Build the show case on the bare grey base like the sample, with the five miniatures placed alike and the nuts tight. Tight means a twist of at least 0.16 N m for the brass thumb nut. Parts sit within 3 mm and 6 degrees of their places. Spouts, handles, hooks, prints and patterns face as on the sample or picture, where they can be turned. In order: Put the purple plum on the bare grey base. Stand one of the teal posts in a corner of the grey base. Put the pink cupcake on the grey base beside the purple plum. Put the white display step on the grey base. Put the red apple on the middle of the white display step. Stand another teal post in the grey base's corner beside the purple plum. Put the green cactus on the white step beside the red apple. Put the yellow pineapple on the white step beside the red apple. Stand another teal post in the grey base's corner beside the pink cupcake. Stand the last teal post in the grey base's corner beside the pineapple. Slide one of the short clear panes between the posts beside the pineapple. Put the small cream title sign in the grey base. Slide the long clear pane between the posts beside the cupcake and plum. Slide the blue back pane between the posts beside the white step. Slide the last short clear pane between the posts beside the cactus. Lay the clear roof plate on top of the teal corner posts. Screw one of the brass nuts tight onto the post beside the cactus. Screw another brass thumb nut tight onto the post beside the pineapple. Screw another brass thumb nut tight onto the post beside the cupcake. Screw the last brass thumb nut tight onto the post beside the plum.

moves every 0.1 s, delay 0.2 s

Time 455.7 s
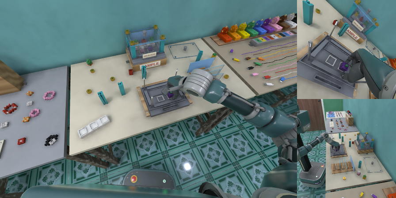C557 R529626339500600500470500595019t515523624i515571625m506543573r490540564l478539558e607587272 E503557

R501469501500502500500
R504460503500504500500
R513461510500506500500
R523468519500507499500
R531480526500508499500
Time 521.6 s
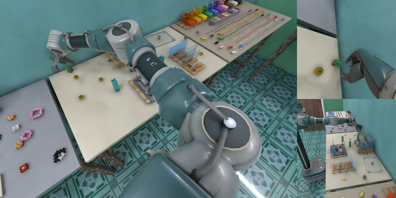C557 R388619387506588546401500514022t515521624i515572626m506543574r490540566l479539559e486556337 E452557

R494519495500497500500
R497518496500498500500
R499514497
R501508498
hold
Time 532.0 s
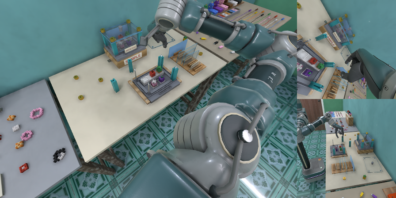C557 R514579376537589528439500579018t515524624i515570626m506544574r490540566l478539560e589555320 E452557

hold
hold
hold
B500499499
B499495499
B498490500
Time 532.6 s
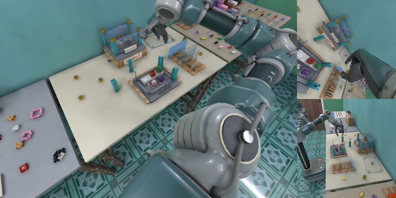C557 R515576377537589528439500579018t515524624i515570626m506544574r490540566l478539560e588554321 E452557

B497485501
B497480500
B496476500
B495471500
B495467500
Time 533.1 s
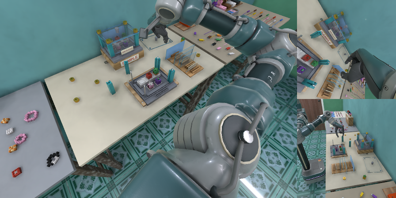C557 R515576377537589528439500579018t515524624i515570626m506544574r490540566l478539560e588554320 E452557

B494464500
B493461500
B493457500
B493454500
B492453500
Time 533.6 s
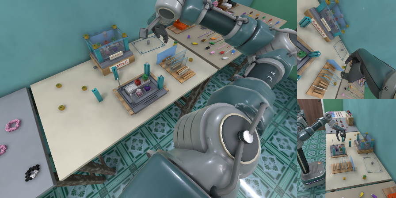C557 R515576377537589528439500579018t515524624i515570626m506544574r490540566l478539560e587554320 E452557

B492451500
B492450500
B491449500
B491449500
B491449499
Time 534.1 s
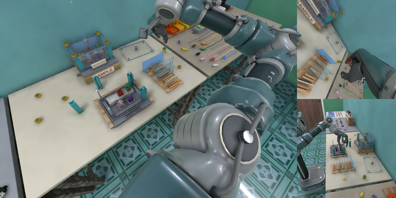C557 R515576377537589528439500579018t515524624i515570626m506544574r490540566l478539560e586554319 E452557

B492450499
B492451500
B492453501
B492456500
B493458500
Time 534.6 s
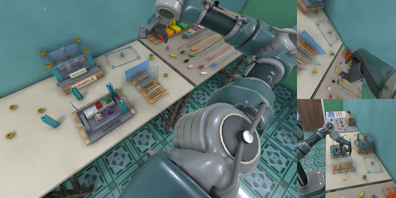C557 R514576377537589528439500579018t515524624i515570626m506544574r490540566l478539560e586554319 E452557

B494461500
B495465500
B495469500
B495473500
B496477500
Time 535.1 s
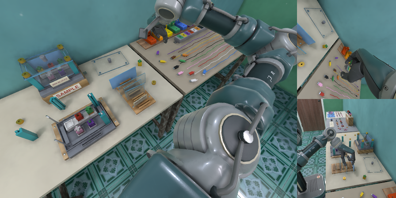C557 R514576376537589528439500579018t515524624i515570626m506544574r490540566l478539560e587554320 E452557

B497481500
B498486500
B498491500
hold
hold
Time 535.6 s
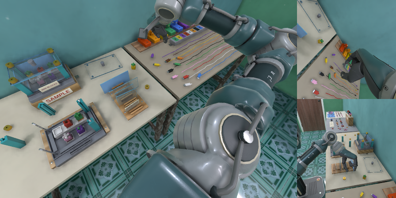C557 R514576376537589528439500579018t515524624i515570626m506544574r490540566l478539560e587554320 E452557

hold
hold
hold
hold
hold
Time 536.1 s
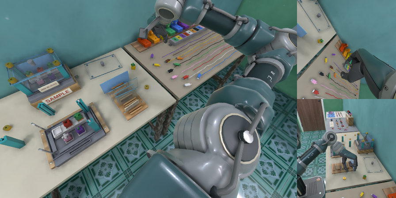C557 R514576377537589528439500579018t515524624i515570626m506544574r490540566l478539560e588554321 E452557

hold
E506500
E527500
E560500
E594500
E619500
E631500
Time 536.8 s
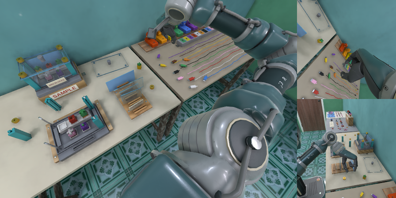C557 R528576375539589524447500585018t515524624i515570626m506544574r490540566l478539560e597554312 E458557

E626500
E606500
E572500
hold
hold
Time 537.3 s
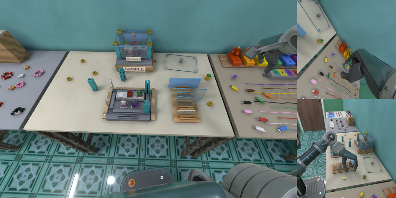C557 R609576330546589496509500600018t515524624i515570626m506544574r490540566l478539560e626554239 E494557

hold
hold
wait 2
R499500500
R497505505501502501500t500497500i500503499
R494511512502504502500
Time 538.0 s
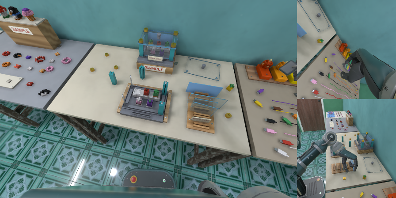C557 R621576314545589490522500598018t515524624i515570626m506544574r490540566l478539560e626554222 E502557

R491519519504508503500i500502500
R490523524506512504500
R490524525507513505500
R490522523507513506500
R491520521507514506500
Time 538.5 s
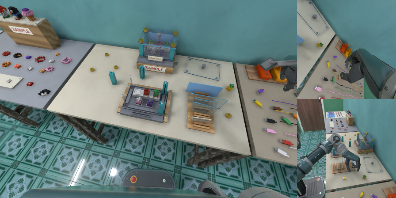C557 R618583322540591490533496594022t515521624i515573625m506544574r490540566l478539560e626552230 E502557

R492519520506514507500
R492518519506513507500
R492518519506513508500
R492519519506513508500
R492520519505513508500
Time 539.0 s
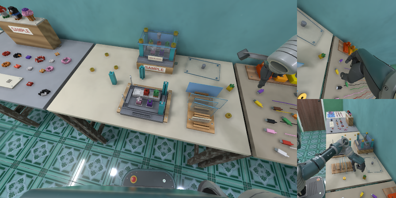C557 R613595334526596492557491582022t515521624i515573626m506544574r490540566l478539560e626549243 E502557

R492520520505513508500
R491522522505513509500
R491526521504512509500e492502524
R493530518504511508500e493503522
R495526511503507506500e495504514
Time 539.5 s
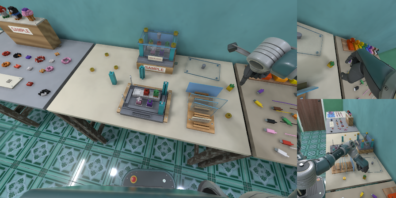C557 R609607346509600497576495564022t515521624i515573626m506544574r490540566l478539560e623550256 E502557

R498520503502503503500
R499510499501501501500
hold
hold
hold
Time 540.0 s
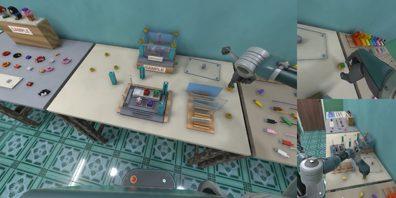C557 R607620351500600500584500555022t515521624i515573626m506544574r490540566l478539560e621552262 E502557

hold
R499499500
R498498500
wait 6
R503504501
R507510503500499500500
R508516504
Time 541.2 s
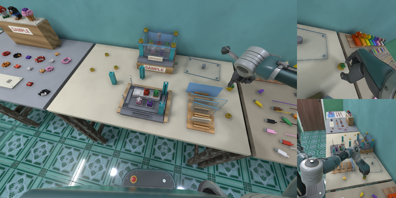C557 R606619351500600500584500555022t515521624i515573626m506544574r490540566l478539560e621552263 E502557

R507519503
R503518501
R500515499
R499508499
hold
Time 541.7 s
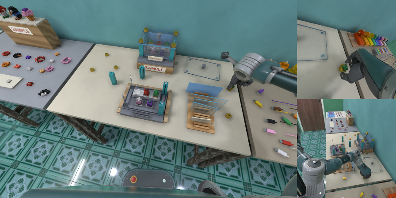C557 R610628353500600500583500556022t515521624i515573626m506544574r490540566l478539560e620554264 E502557

hold
hold
Rt500505500i500495500
hold
Rt500505500i500495500
Rt500504500i500495500
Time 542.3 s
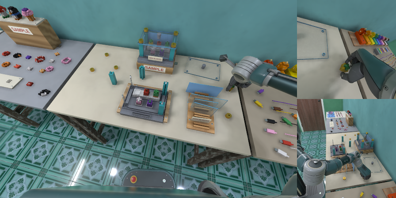C557 R610630353500600500583500556018t515524624i515570626m506544574r490540566l478539560e620555265 E502557

Rt500504500i500495500
Rt500504500i500494500
Rt500499500i500498500
Rt500504499i500494498m500500499l501500499
Rt500510497i501490496m500500497r500500497l501500497
Rt501514496i502488496
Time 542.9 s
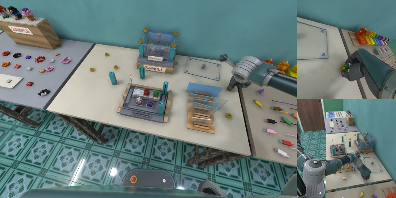C557 R610630353500600500583500556011t515528625i515564626m506544574r490540566l478539560e620555265 E502557

Rm500500497r500500497l501500497
Rm500500497r500500497l501500497
Rm500500497
Rm500500497r500500497l500500498
hold
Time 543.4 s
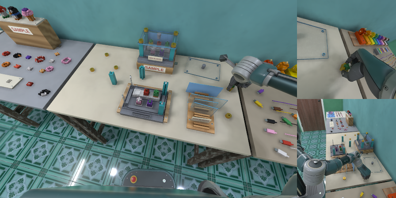C557 R610630353500600500583500556009t515529624i516563625m507544570r491540562l479539556e620555265 E502557

R498494500500499500500m500500497r499501497l500501498
R496486500
R486482501500498500500m500500497
R468483505500496500500m500500497r500501499l500501499
R455486508500495499500e492495519
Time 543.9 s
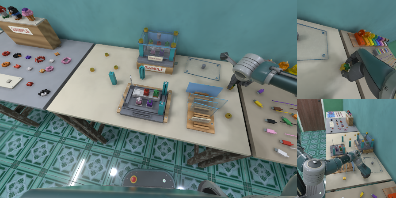C557 R609626353500600500582500557009t515529624i516563625m507544566r490541558l479540552e620554264 E502557

R450490509500494499500e488495525
R449493509500493500500m500501499r500501499l500501499e487497525
R449493508500492501500e486499524
R449493508500492500500e484498526
R448493508500492500500
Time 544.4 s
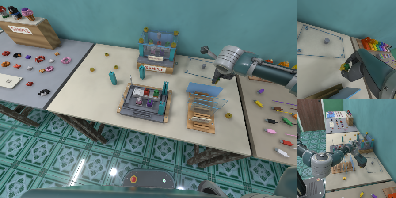C557 R585620358500600500576500565010t515529624i516563625m507545563r490542556l478541551e615552274 E502557

R448493509500491500500
R449493509500490500500
R449493508500490500500
R448493507500491501500e476497525
R448493505500491501500e475495523
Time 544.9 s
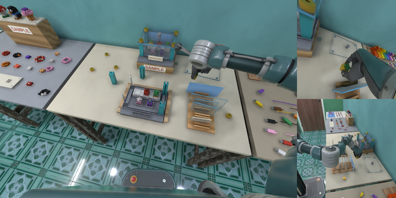C557 R557617363500600500564500577010t515529624i516563625m507545562r490542556l478542551e605551288 E502557

R448493502500490500500e474497522
R449492499501490500500e474498520
R449492496501491500500
R449493492500491500500
R449494487500491500500
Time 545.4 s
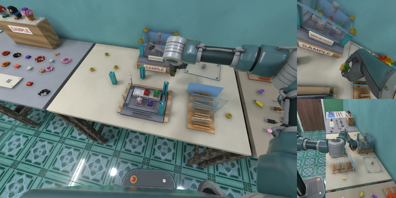C557 R530613364500600500549500587010t515529624i516563625m507545562r490542556l478542551e591550301 E502557

R452493481500491500500
R454493476500491500500e475494512
R457494471500492500500
R458494468500493500500
R461499469500494500500
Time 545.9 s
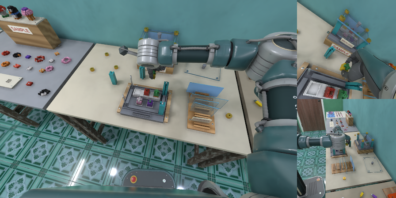C557 R504610355500600500534500594010t515529624i516563625m507545562r490542556l478542551e577549309 E502557

R464509471500494500500
R473517478499496501500e480509507
R487520489499498500500
R497516497500499500500
hold
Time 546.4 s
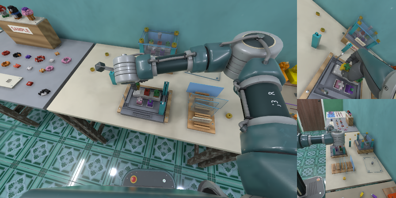C557 R487614341500600500524500597010t515529624i516563625m507545562r490542556l478542551e564551314 E502557

hold
R499499499
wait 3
R499501499
hold
hold
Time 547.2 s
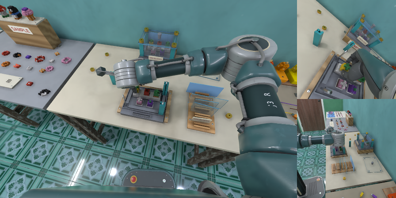C557 R487617341500600500524500597010t515529624i516563625m507545562r490542556l478542551e563553314 E502557

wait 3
Rt502512497r500501500
hold
hold
R500501499
R501503500
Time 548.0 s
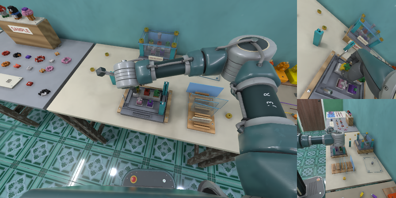C557 R487617341500600500524500597010t516529624i516563625m507545562r490543556l478542551e563553314 E502557

R501504500
R501505500
R500506499
R499505499
R498503499
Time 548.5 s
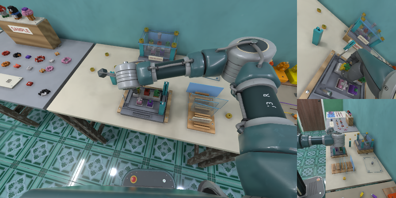C557 R487619341500600500524500597010t516529624i516563625m507545562r490543556l478542551e564554314 E502557

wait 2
R499500499t501509498i501491498
Rt500503499i500497499
R499499499t500499500i500501500
Rt500499500i500501500
Rt500498500i500501500
Rt500498500i500502500
Rt500497500i500503500
Rt500498500i500503500m500499502r500499502l500499501
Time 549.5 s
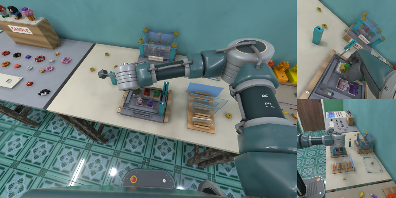C557 R487620341500600500524500597013t516527624i515565625m507545562r490543556l478542551e563555314 E502557

Rm500499507r500497503l500498504
Ri500501500m500499509r500497504l500499503
Ri500501500m500499507r500499506l501499505
Rm499500505
Rr500499503l500500503
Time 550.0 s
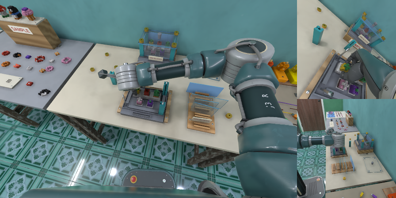C557 R487620341500600500524500597016t515525624i515569625m507543570r490540560l478540554e563555314 E502557

Rr500500502l500500502
Rm500500501r500500502l500500502
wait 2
R499490499t500497500i500502500l500499501
R499480499500499500500
R499471499500494500500
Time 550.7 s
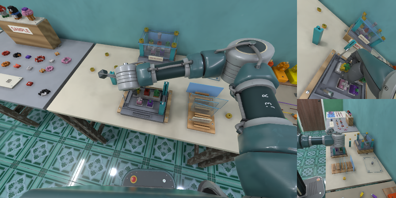C557 R487620341500600500524500597017t515525624i515570625m506543574r490540566l478540559e563555314 E502557

R497467500500489500500e510478497
R495469502501485499500e511477496
R493474504501483499500
R491479505500482500500
R489482507500481500500
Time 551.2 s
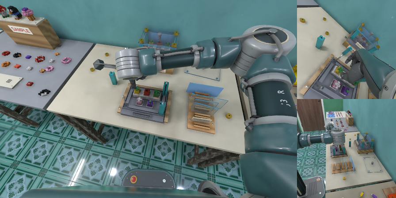C557 R486605342500600500509500600021t515522624i515571625m506543574r490540566l478539560e567545313 E502557

R488487508500481500500
R487490509500482500500
R486493509500482500500e501498500
R486495509500482500500e501497500
R485498509500482501500
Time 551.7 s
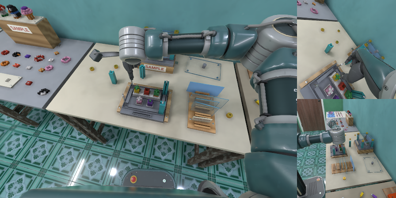C557 R481596346500600500475500597021t515522624i516572625m506543574r490540566l478539560e570541311 E502557

R485499509500482501500
R486499509501481500500
R486499509501481500500
R485500509500482500500
R485501509500482500500
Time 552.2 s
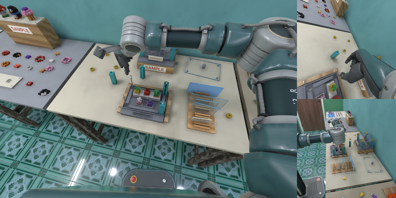C557 R473596352500600500444500583021t515522624i516572625m506543574r490540566l478539560e569543312 E502557

R486501509500482500500
R485500510501481500500
R485500510501481500500
R484501510500482500500
R484503511500482500500e479510505
